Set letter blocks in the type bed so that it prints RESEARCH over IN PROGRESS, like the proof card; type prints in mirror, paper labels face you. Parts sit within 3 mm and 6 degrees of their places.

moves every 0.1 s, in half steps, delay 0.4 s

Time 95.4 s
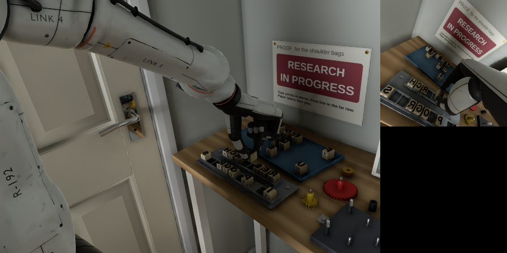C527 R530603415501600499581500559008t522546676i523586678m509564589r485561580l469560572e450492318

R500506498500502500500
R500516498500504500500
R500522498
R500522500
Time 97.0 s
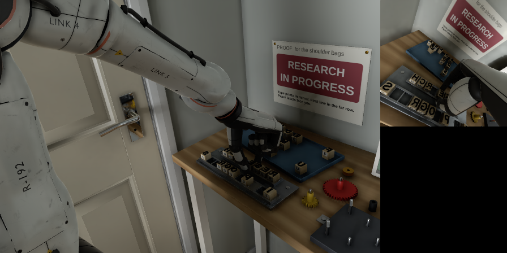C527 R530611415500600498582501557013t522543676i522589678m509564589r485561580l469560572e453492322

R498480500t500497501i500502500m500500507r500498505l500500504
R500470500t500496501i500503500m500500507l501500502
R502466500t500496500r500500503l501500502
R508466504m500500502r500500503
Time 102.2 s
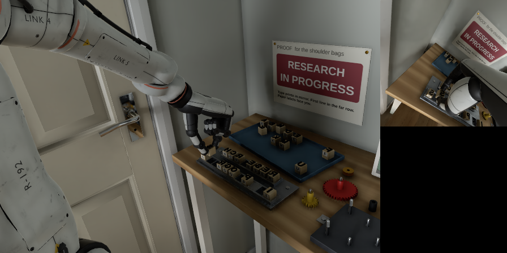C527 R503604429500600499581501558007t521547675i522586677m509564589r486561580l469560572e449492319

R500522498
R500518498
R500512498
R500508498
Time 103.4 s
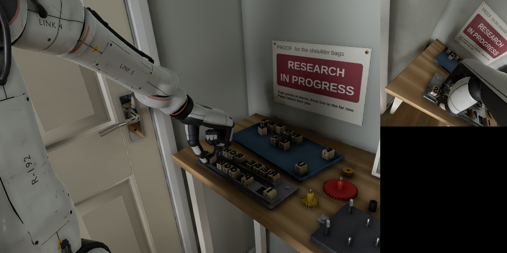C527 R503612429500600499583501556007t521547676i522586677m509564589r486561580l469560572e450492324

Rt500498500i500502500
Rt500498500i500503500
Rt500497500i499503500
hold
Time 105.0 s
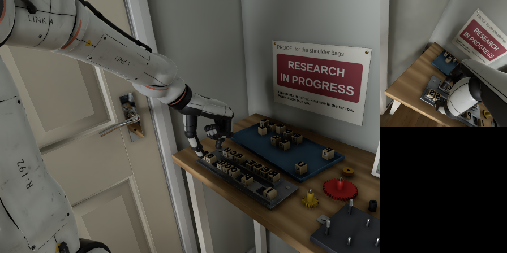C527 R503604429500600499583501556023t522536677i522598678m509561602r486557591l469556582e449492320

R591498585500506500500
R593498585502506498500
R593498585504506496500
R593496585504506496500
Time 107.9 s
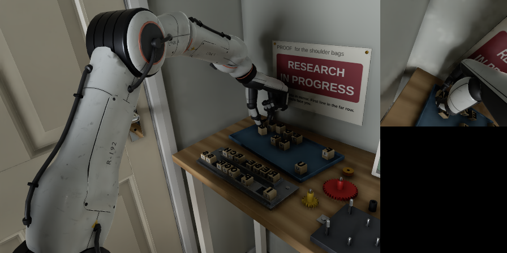C527 R552612475500600499588501547009t522544677i522587678m509562605r486557594l470556584e477516368

R498458498r500500496
R495456490m500500496r499501496l500501497
R489464475500498500500m500500496r499501496l500501497
R477480445500496500500
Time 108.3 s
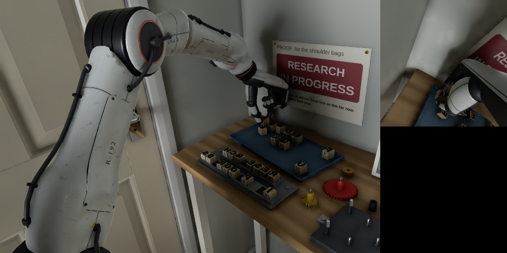C527 R552609475500600499588500547007t522545676i522585678m509562600r486557589l470556580e477515368

R463492414500494500500m500500496r500501496l500501497
R448496387500492502500m500501496l500501497
R441498372498492502500
R439500366498492502500m500501497r500502498
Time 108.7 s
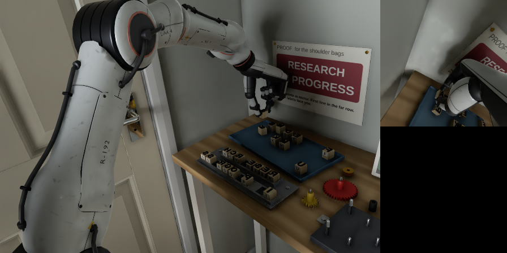C527 R550601471500600499588500548007t522545676i522585678m509562594r486558584l470558576e475512364

R441500368498492502500
R447502379498492502500
R456506399496492504500m500501500r499502499
R470512434
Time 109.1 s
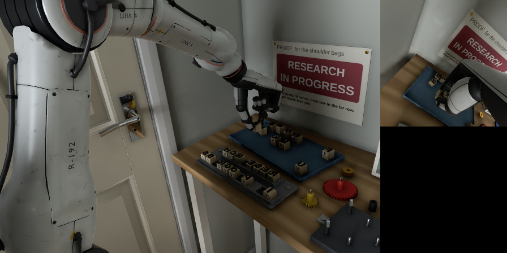C527 R538601446501600500585499553008t522545676i522585678m510563590r486558581l469559573e465499345

R486512467
R497510488
R500508496
hold
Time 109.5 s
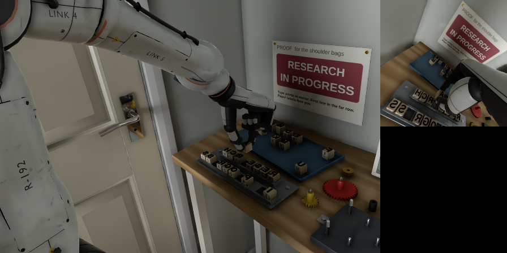C527 R527602422501600500581499558008t522545676i522585678m510564589r486561580l469559572e452492323

hold
hold
hold
R500508500
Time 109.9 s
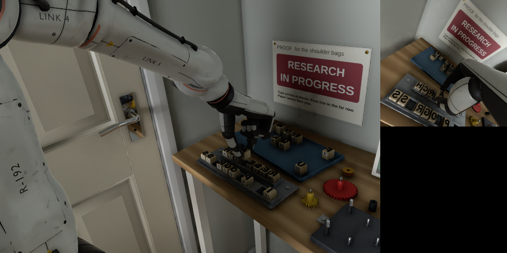C527 R526604420500600499581501558008t522545676i522585678m510564589r486561579l469559572e451492320

R500516500500504500500
R500522500
R500520500
R500520498
R500518498t501509498i501491497
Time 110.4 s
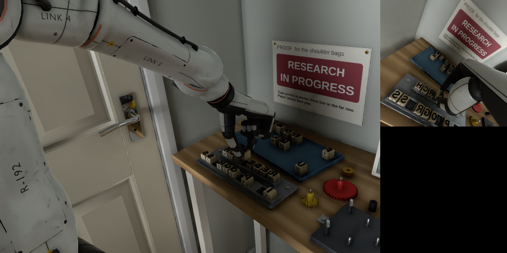C527 R526604420499600499581501558008t522545676i522585678m510564589r486561579l469559572e451492321

R502514500t500503499i500497499
R500508498t500499500i500501500
R500504498t500499500i500501500
Rt500498500i500502500
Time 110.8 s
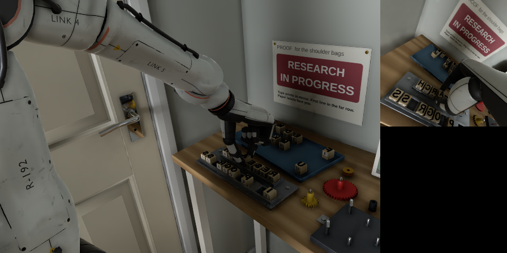C527 R526609420499600498582502557008t522545676i522585678m510564589r486561579l469559572e453492323

Rt500498500i500502500
Rt500494500i499507500m500499502r500499502l500499502
Rm499501505l501497504
Rt500497500m499499507r500497508l501497507
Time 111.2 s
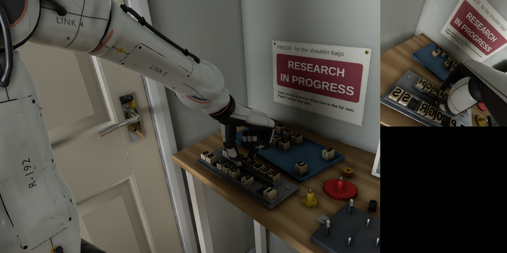C527 R526612420499600499582501557011t521544676i522587678m510564589r486561579l469559572e454492324

Rm499498511r500498505l501499504
R500494498m500498509r500496506l500499503
R500486498m500501505r500497505l500500502
R500476500t500497501i500503500m500500503
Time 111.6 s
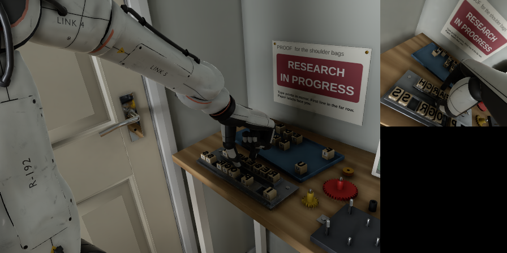C527 R526612420499600499582501557019t521539676i522593678m510564591r486560581l469558574e454492324

R498466500m500500503r500500503l501500502
R502464500t500497500m500500503r500501502l501500502
R510466505m500500502r500501502l501500502
R529476514500502500500r500501502l501500503
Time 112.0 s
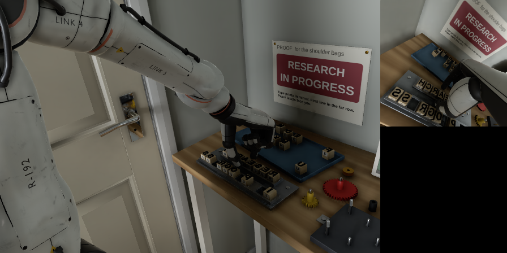C527 R526611420499600499582501557019t521538676i521595678m509562601r486556589l469556579e453492324

R553490527500504500500r500501502
R576498540500504500500r500501501
R591500551500506500500l500500501
R599498554500506498500
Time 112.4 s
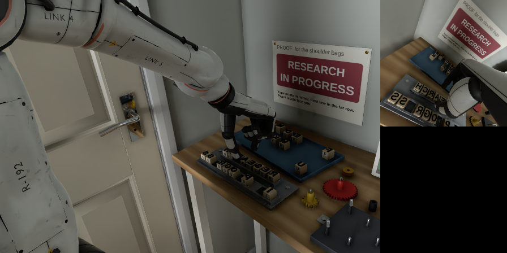C527 R527603420500600499582501557024t521535677i522598678m509562604r486556592l470556582e452492321

R603498554502506498500
R597500552502508498500
R586504545502506496500
R564508534502504496500
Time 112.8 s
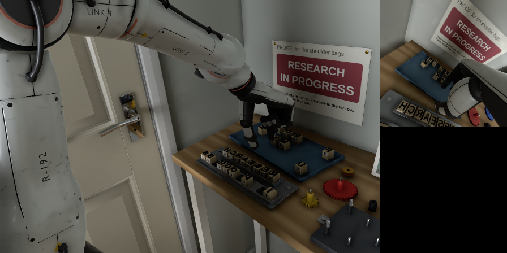C527 R543602429499600498584502554024t521535676i522598678m509562605r486557594l470556584e461495333

R535510516
R516510507
R504508502502502496500
R500504500
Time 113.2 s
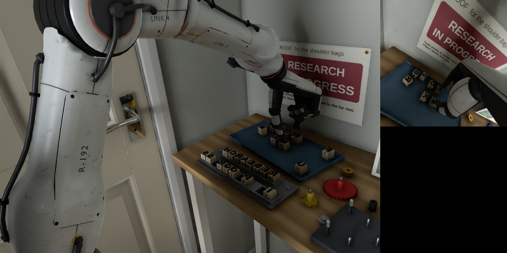C527 R564603440498600498586503550024t521535676i522598678m509562605r486557594l470556584e475502347

hold
hold
hold
R498508498t501504500i500495500
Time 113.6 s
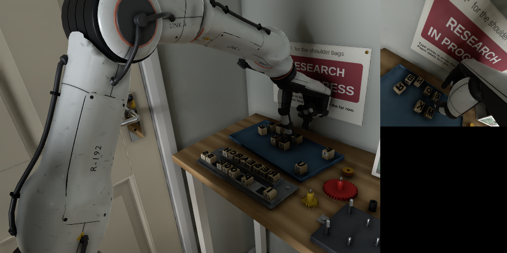C527 R569606443499600498587502549024t521535676i522598678m509562605r486557594l470556584e479505350

R498518498
R498522500t500504500i499494500
R500520500t500506500i500494500
R500518498t500510500i500494500
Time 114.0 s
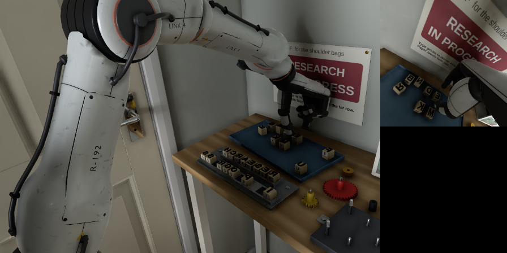C527 R569606443499600498587501549024t521535676i522598678m509562605r486557594l470556584e478505350

R500512498t500510500i501494500
R498504498t500503500i501494500
Ri500496499
Rt501504498i501492497m500500498r500500498l501500498
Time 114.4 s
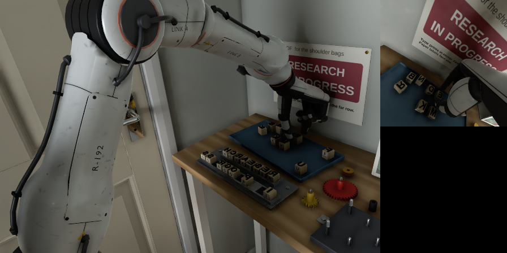C527 R569610443499600498587501549016t521540676i521592678m509562605r486557594l470556584e479506351

Rt501511497i501489496m500500495r500500496l501501496
R500496498t501513496r500500496
R500488498i501490497m500500495r500500496l501501496
R498478498i502489497m500500496r500500496l501501497
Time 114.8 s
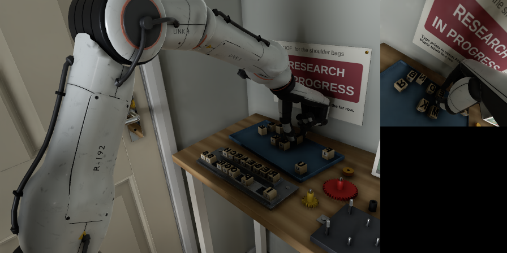C527 R569612443499600499587501549009t521545677i522587679m509562605r486557594l470556584e480506352

R498464498m500500496r500500496l501501497
R496456498m500500496r500501496l500501497
R492458498m500500496r500501496l500500497
R480466493500498500500m500500496r500501496l500501497
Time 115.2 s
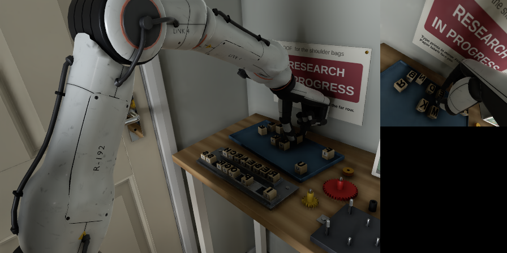C527 R569612443499600499587501549007t522546676i522586678m509562600r486557590l470557580e480506351

R451480483500496500500m500500496r499501496l500501497
R421490476500496500500m500500496l500501497
R400496468500496500500m500501497r499502498l500501498
R388498464500494500500
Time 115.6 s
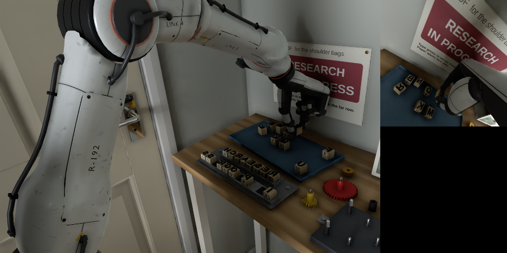C527 R568603443500600499587501549007t522546676i522586678m509563595r486557585l470558576e477504349

R380500461500492502500
R380500461498494502500m500501499r500502499
R380502461498494504500
R382500463498492504500
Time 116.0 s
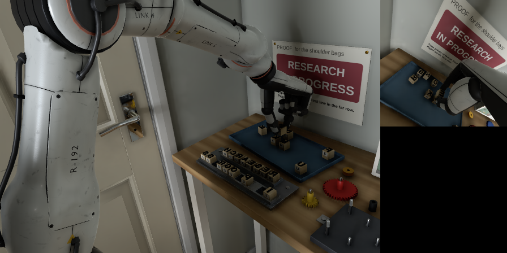C527 R553601438500600499586500551007t522546676i522586678m510563590r486558581l469559573e468498341

R396504466
R411508471498496504500
R443510481498496504500
R469512490
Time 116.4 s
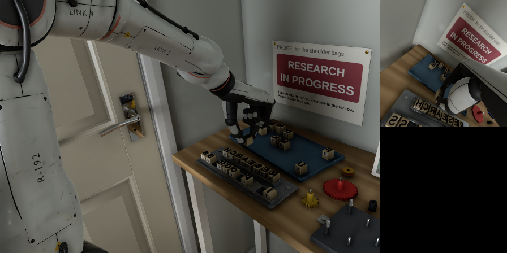C527 R527601430501600500583499555008t522546676i522586678m510564589r486561580l469560572e454493326

R488512497
R498510500
hold
R500500498
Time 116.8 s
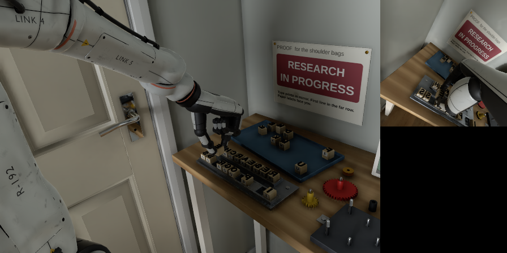C527 R508602424501600500581499558008t522546676i522586678m510564589r486561580l469560572e448492315

hold
hold
Rt502511497
hold
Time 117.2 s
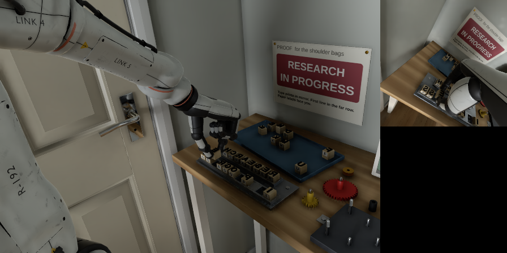C527 R506604424500600499581501558008t522546676i522586678m510564589r486561580l469560572e448492316

hold
R502500500
hold
hold
hold
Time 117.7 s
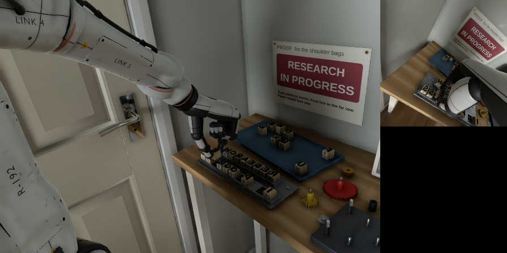C527 R506604424500600499581501558008t522546676i522586678m510564589r486561580l469560572e448492316

R500508498
R500516498
R500522498500502500500
R500520498
R500520498
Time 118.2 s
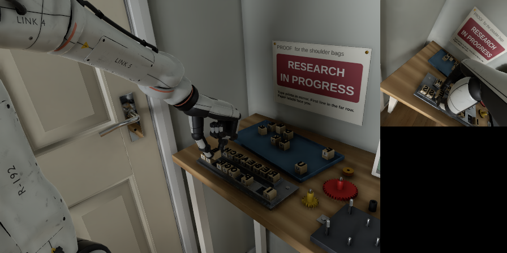C527 R507604424500600499581501558008t522546676i522586678m510564589r486561580l469560572e448492316

R500518498t501508498i501491498
R500514498t500503499i500497499
R500508498t500499500i500501500
R500504500t500499500i500501500
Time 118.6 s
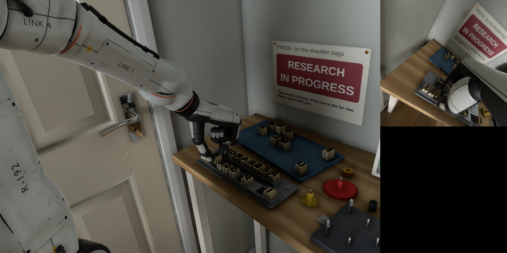C527 R507608424500600499582501558008t522546676i522586678m510564589r486561580l469560572e449492318

Rt500498500i500502500
Rt500498500i500502500
R500500498t500494500i499506500m500499502r500499502l500499502
Ri499507500m500500503r500498506
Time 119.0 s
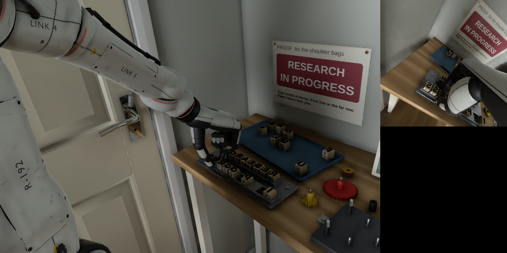C527 R507612424500600499582501558010t522545676i522587678m510564589r486561580l469560572e449492320

Ri499507500m499499507r500498505l501497507
R500496500i500502500m499498512r500498509l501498504
R500488500l501498507
R502480500t500496501i500504500m500501505r500499507l501499506
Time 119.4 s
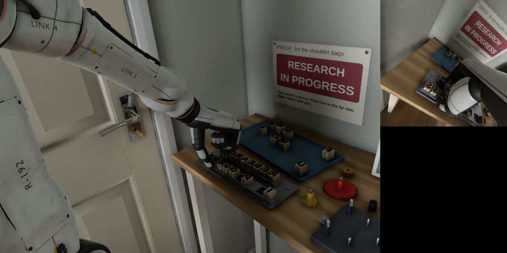C527 R507612424500600499582501558014t522542676i522590678m510564589r486561580l469559573e450492320

R500470498i500503500m500500503r500500503
R502464500500498500500m500500503r500500502
R507464510500494500500t500499500m500500503r500500501l500500501
R519472525500486500500i500499500m500500502l500500501
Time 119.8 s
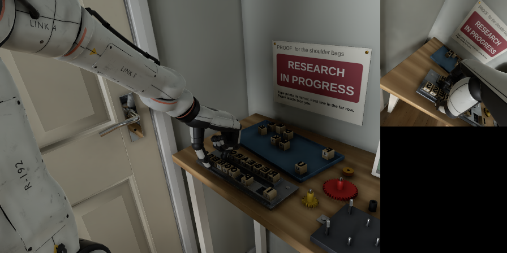C527 R507611424500600499582501558019t522539676i522596678m509561601r486558589l469556579e449492320

R532486542500474500500
R543496555500466500500
R545498557500464500500i499500500
R541498548502466500500
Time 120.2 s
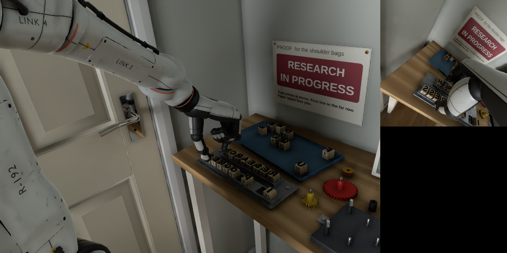C527 R507604425500600499580500559024t522535677i522599678m509562604r486557593l470556584e448492317

R542496544504468500500
R540498542504470500500
R538498542504468500500
R540498540504466500500
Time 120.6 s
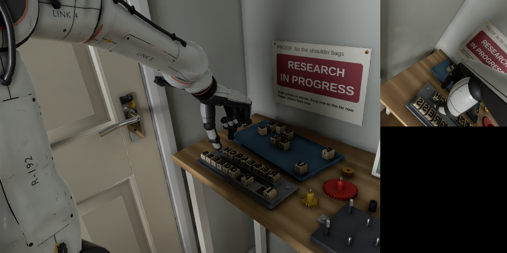C527 R515603436500600497565502576024t522535677i522598678m509562605r486557594l470556584e454493326

R540498538504466500500
R544498541502462500500
R550500541502456500500
R552500541504454502500
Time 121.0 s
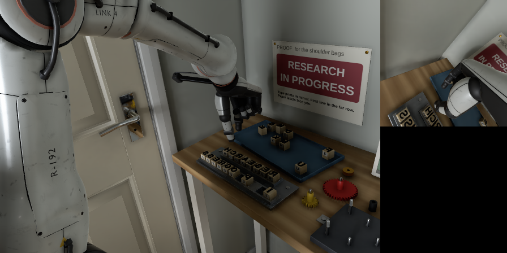C527 R524602446500600498543502590024t522535677i521599678m509562605r486557594l470556584e462495336

R554500539504450502500
R556504535502446500500
R549510525502454500500
R531514514502472502500
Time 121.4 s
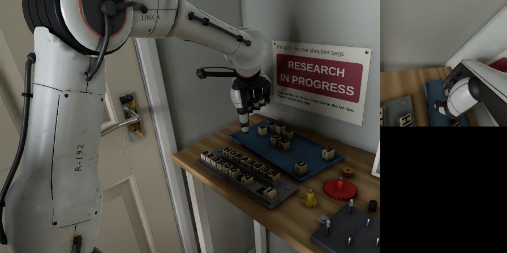C527 R534602455501600498515502599024t522535677i521599678m509562605r486557594l470556584e473501347

R512512505502488502500
R502508500
R500504498500500500500
hold
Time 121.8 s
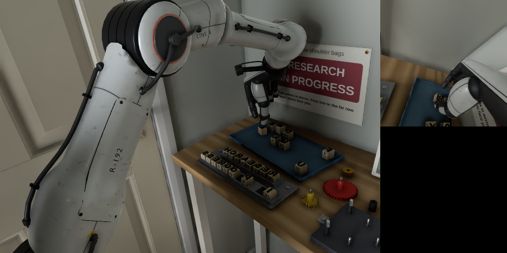C527 R546604463501600499477502597024t522535677i521599678m509562605r486557594l470556584e489515359

R498500498
hold
hold
hold
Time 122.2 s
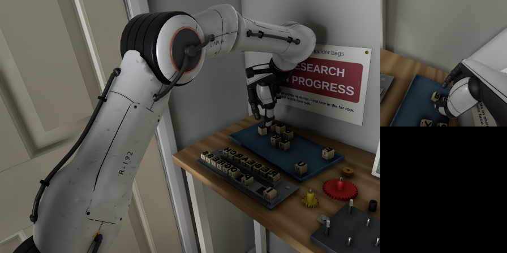C527 R548606463500600499471501596024t522535677i521599678m509562605r486557594l470556584e492518361

hold
hold
R498498498
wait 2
R498508500t500503500i500496500
R498518498t500506500i500494500
R498524498
R500520500t500502499i500497499
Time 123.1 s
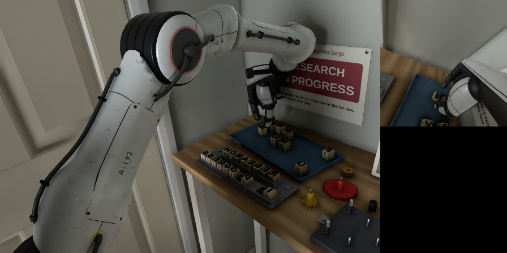C527 R547606463500600499472501596024t522535677i521599678m509562605r486557594l470556584e492518361

R498516500t500506498i500493498m500500498r500500498l501500499
R498512498t500504500i500495500m500500501r500499500l501500500
Rt500509501i501491501
Rt500500501i500499500m500500501
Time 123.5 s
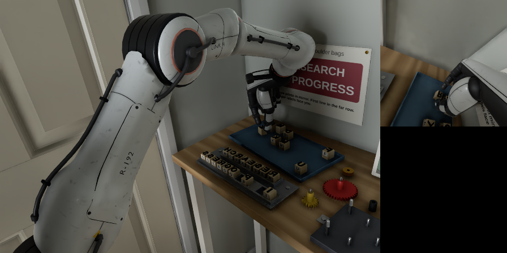C527 R547610463500600499472501596016t522540677i522594678m509562605r486557594l470556584e492519361

Rt500507498i501493498m500500496r500501497l500501497
Rt501510496i502490496r500500496
Ri501490497m500500495r500500496l501500496
R498488498t501511497i501489497m500500495r500500496l501501496
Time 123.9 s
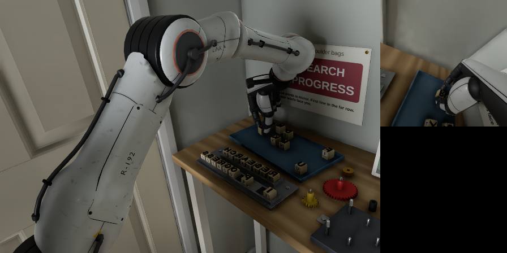C527 R547612463500600499472501596008t522545677i522588679m509562606r486557593l470555584e492519362

R498476498r500500496
R498464498m500500496r500501496l500501497
R498458498m500500496r500501496l500501497
R498460496500504500500
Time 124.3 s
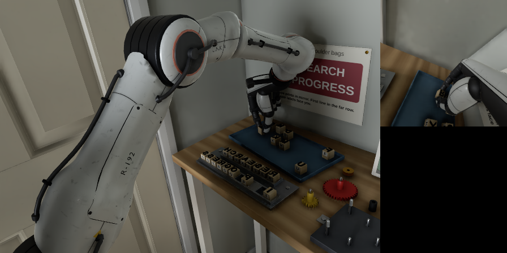C527 R547612463500600499472501596007t522546676i522587677m509562601r486557589l470556581e492519362

R496466492500514500500m500500496r499501496l500501497
R493478484500534500500m500500496l500501497
R487488475500552500500
R486496471500556500500m500501497r500502498l500501498
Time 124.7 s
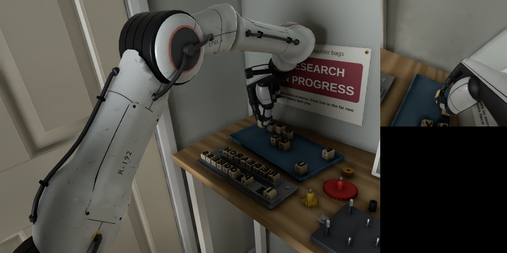C527 R547605463501600499472501596007t522546676i522586678m509562595r486558584l470558576e491518360

R486498471500556498500
R487498473500554498500
R487498475498550498500m500501499r499502499
R487500477498544498500
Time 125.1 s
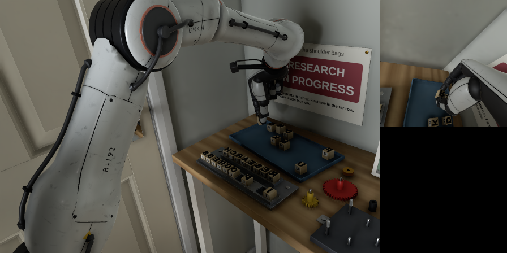C527 R545601459500600499501501600007t522546676i522586678m510562591r486558581l469559573e484510354

R489500477498542498500
R489498479498540498500
R489498481498540498500
R489498479498540498500
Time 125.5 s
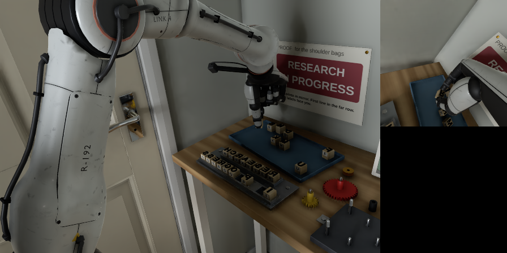C527 R543601454499600499540501592008t522546676i522586678m510564589r486560580l469560572e474502347

R489498477498540498500
R489498477498544498500
R489498477496546500500
R487500473496554500500
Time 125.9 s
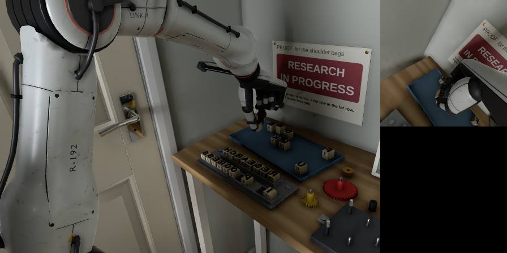C527 R541601450499600500566501575008t522546676i522586678m510564589r485561580l469560572e468499343

R486498467496566498500
R484498463496576498500
R482498459496582498500
R480502457496586500500
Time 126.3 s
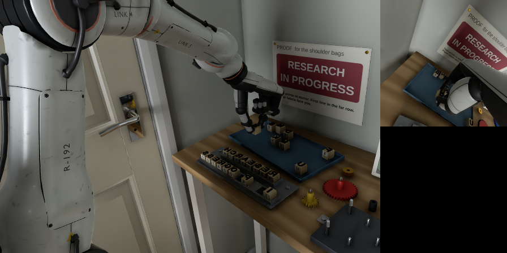C527 R539601445499600500588501548008t522546676i522586678m510564589r485561580l469560572e464497342

R478500457496588500500
R480500457496588500500
R479502455496590502500
R481502455494588504500
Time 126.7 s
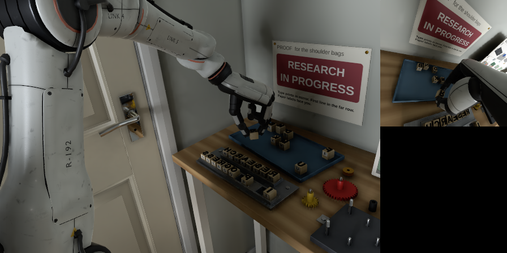C527 R535600437500600501600500491008t522546676i522586678m510564589r485561580l469560572e462498345

R480502457494588504500
R480502457496588502500
R480502457498588502500
R481502455498588504500
